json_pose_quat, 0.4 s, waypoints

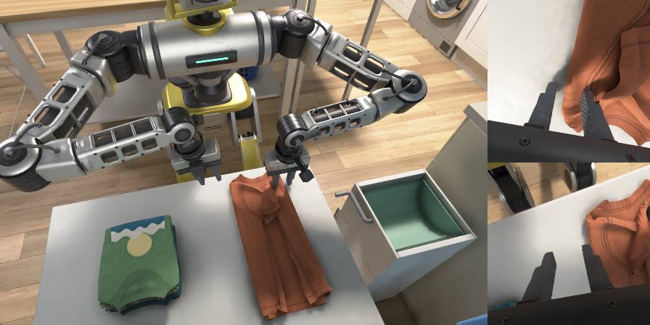R 258 -50 787, 0 24 -97, 9 97 24, 34. L 272 151 721, 0 0 -100, 0 -100 0, 31. Base. Camera 727 -79 1439, -60 15 -79, 24 97 1
{"right": {"position": [0.258, -0.050, 0.787], "rotation": [0.004, -0.047, -0.992, -0.120], "gripper": 0.034}, "left": {"position": [0.272, 0.151, 0.721], "rotation": [0.002, 1.000, -0.002, 0.000], "gripper": 0.031}, "base": [0.000, 0.000, 0.000]}

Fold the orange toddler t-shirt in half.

{"left": {"position": [0.273, 0.147, 0.719], "rotation": [0.001, 1.000, -0.003, 0.001], "gripper": 0.017}}
